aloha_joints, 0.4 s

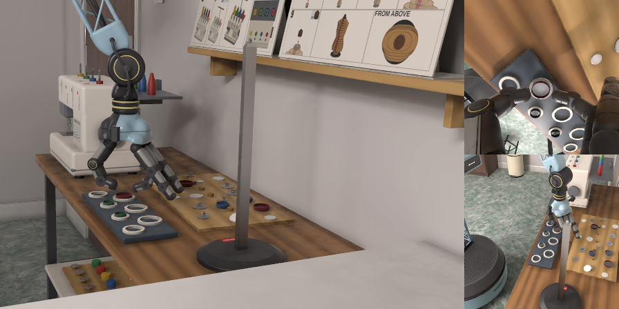R joints -17 51 -12 103 18 29 23, 713 92 37, 0 0 -100, 86 -50 0, 35, tips 0 -31 158, 30 118 163, 0 28 160, -30 118 163. Torso joints 505. Camera 507 -1286 418, 31 93 -21, 95 -31 4
[-0.293, 0.883, -0.201, 1.792, 0.322, 0.502, 0.408, 0.23, 0.000, -0.031, 0.158, 0.030, 0.118, 0.163, 0.000, 0.028, 0.160, -0.030, 0.118, 0.163, 0.505]

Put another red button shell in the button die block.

[-0.344, 0.910, -0.248, 1.664, 0.365, 0.600, 0.492, 0.26, 0.000, -0.033, 0.158, 0.030, 0.124, 0.157, 0.000, 0.030, 0.160, -0.030, 0.124, 0.157, 0.504]
